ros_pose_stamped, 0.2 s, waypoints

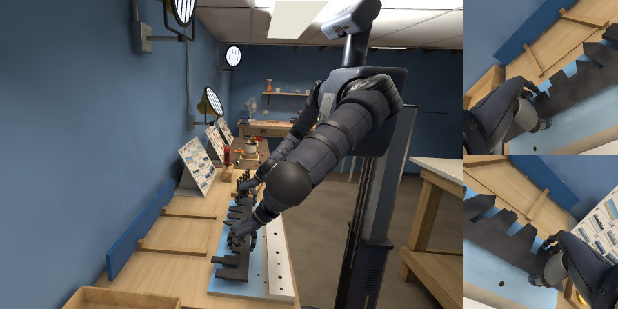R 378 -215 57, 0 0 -100, 100 -3 0, 43, tips 15 7 125, 15 85 125, 6 45 63, -10 43 56, -22 42 51. L 384 130 58, 0 0 -100, -100 2 0, 38, tips 14 -11 124, 15 -84 125, 6 -45 62, -10 -43 56, -22 -42 50. Base. Camera 375 884 614, 7 -96 -27, -100 -8 4
right_pose: {position: {x: 0.3781, y: -0.2153, z: 0.0572}, orientation: {x: 0.716, y: 0.698, z: -0.002, w: 0.000}}
right_gripper: {position: 0.0427}
right_thumb: {thumb_x: 0.0150, thumb_y: 0.0070, thumb_z: 0.1246}
right_index: {index_x: 0.0152, index_y: 0.0846, index_z: 0.1255}
right_middle: {middle_x: 0.0063, middle_y: 0.0448, middle_z: 0.0626}
right_ring: {ring_x: -0.0100, ring_y: 0.0425, ring_z: 0.0561}
right_little: {little_x: -0.0218, little_y: 0.0416, little_z: 0.0513}
left_pose: {position: {x: 0.3840, y: 0.1299, z: 0.0580}, orientation: {x: -0.700, y: 0.714, z: -0.001, w: 0.000}}
left_gripper: {position: 0.0384}
left_thumb: {thumb_x: 0.0144, thumb_y: -0.0112, thumb_z: 0.1242}
left_index: {index_x: 0.0149, index_y: -0.0838, index_z: 0.1254}
left_middle: {middle_x: 0.0064, middle_y: -0.0455, middle_z: 0.0624}
left_ring: {ring_x: -0.0101, ring_y: -0.0433, ring_z: 0.0558}
left_little: {little_x: -0.0221, little_y: -0.0421, little_z: 0.0504}
base: {forward: 0.0000, left: 0.0000, turn_left: 0.000}

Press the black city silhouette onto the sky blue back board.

right_pose: {position: {x: 0.3780, y: -0.2154, z: 0.0575}, orientation: {x: 0.716, y: 0.698, z: -0.002, w: 0.001}}
right_gripper: {position: 0.0276}
right_thumb: {thumb_x: 0.0170, thumb_y: 0.0378, thumb_z: 0.1204}
right_index: {index_x: 0.0179, index_y: 0.0542, index_z: 0.1203}
right_ring: {ring_x: -0.0101, ring_y: 0.0427, ring_z: 0.0557}
right_little: {little_x: -0.0213, little_y: 0.0410, little_z: 0.0514}
left_pose: {position: {x: 0.3842, y: 0.1299, z: 0.0585}, orientation: {x: -0.701, y: 0.714, z: -0.001, w: 0.000}}
left_gripper: {position: 0.0228}
left_thumb: {thumb_x: 0.0167, thumb_y: -0.0411, thumb_z: 0.1192}
left_index: {index_x: 0.0179, index_y: -0.0535, index_z: 0.1202}
left_ring: {ring_x: -0.0102, ring_y: -0.0435, ring_z: 0.0557}
left_little: {little_x: -0.0217, little_y: -0.0421, little_z: 0.0503}
base: {forward: 0.0000, left: 0.0000, turn_left: -0.001}
